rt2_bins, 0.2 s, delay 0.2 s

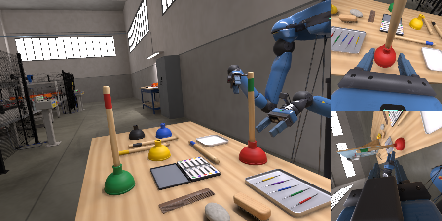R 460 -164 283, 48 77 -43, -10 -44 -89, 42. L 528 106 116, 88 -1 -48, -2 -100 0, 66. Base. Camera 1130 738 367, -27 -95 -16, -95 29 -9

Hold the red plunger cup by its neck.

0 128 128 128 161 191 99 139 128 128 128 128 128 128 76 128 128 128
